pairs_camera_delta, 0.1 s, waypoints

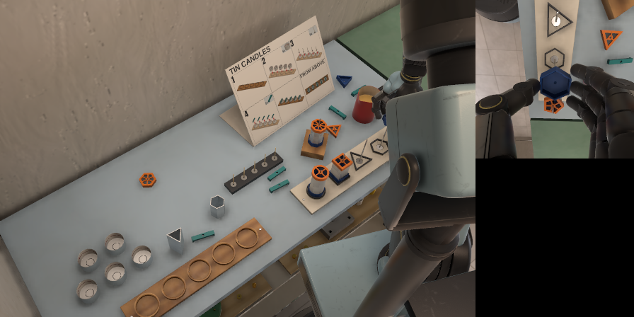R 502 -137 1537, -1 58 82, -59 -66 46, 47, tips 0 -35 176, 30 33 178, 0 35 178, -30 33 178. Base. Camera 1349, 0 -58 -81

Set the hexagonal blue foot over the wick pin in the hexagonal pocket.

position x=-4 y=+11 z=+8 rotation rx=-0.4 ry=+0.5 rz=+0.0 grip=-14 thumb thumb_x=+0 thumb_y=+2 thumb_z=-1 index index_x=+0 index_y=+1 index_z=+0 middle middle_x=+0 middle_y=-4 middle_z=-1 ring ring_x=+0 ring_y=+1 ring_z=+0 | base forward=+0 left=+0 turn_left=+0.0
